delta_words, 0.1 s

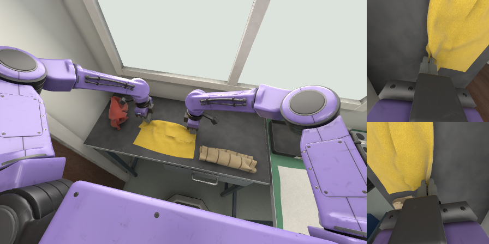R 48 652 357, -2 100 -6, 22 7 97, 8. L -182 651 421, -2 100 -6, -22 -6 -97, 3. Base. Head 12 58. Camera 1477, 0 85 53, 100 0 0

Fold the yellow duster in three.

R left 1 up 16 near 7 tipnear 1 close 3 L left 2 up 16 near 6 tipnear 1 open 2 B500500500
